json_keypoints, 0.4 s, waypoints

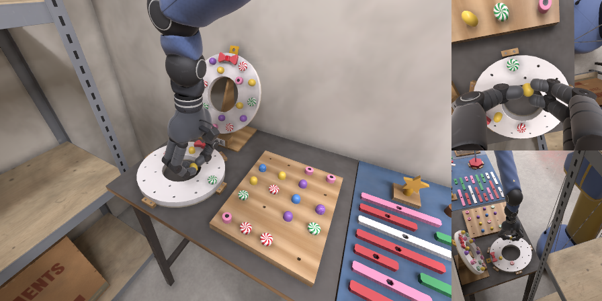R 705 123 871, -4 3 -100, -94 34 4, 9, tips 0 -17 158, 15 15 160, -15 14 160. Base. Camera 366 -138 1263, 70 34 -62, 43 -90 -1
{"arm": {"points": [709.5, 120.4, 990.5, 719.0, 118.5, 870.0, 691.6, 128.5, 871.2], "thumb": [0.0, -17.1, 158.1], "index": [15.2, 15.3, 160.3], "middle": [-15.2, 13.9, 159.9]}, "base": [0.0, 0.0, 0.000]}

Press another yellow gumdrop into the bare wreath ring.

{"arm": {"points": [711.1, 115.5, 964.4, 716.3, 115.1, 844.1, 697.5, 122.0, 844.9], "thumb": [0.0, -15.0, 157.1], "index": [15.2, 10.5, 158.0], "middle": [-15.2, 11.0, 158.6]}}
